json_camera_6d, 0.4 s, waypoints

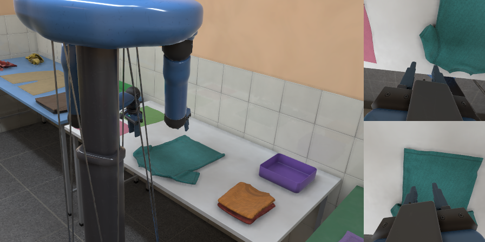R 4 35 1959, 8 82 56, 88 20 -43, 41. L -251 60 1870, -3 87 49, 66 38 -65, 43. Base. Camera 953, 5 -91 -40
{"right": {"position": [0.004, 0.035, 1.959], "rotation": [0.465, -0.532, 0.707, 0.881, 0.202, -0.427], "gripper": 0.041}, "left": {"position": [-0.251, 0.060, 1.870], "rotation": [0.754, -0.300, 0.584, 0.656, 0.383, -0.651], "gripper": 0.043}, "base": [0.000, 0.000, 0.000]}

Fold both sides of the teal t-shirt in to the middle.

{"right": {"position": [0.019, -0.005, 2.078], "rotation": [0.706, -0.436, 0.559, 0.703, 0.329, -0.631], "gripper": 0.041}, "left": {"position": [-0.219, 0.062, 1.899], "rotation": [0.715, -0.252, 0.652, 0.697, 0.325, -0.639], "gripper": 0.043}, "base": [0.000, 0.000, 0.000]}
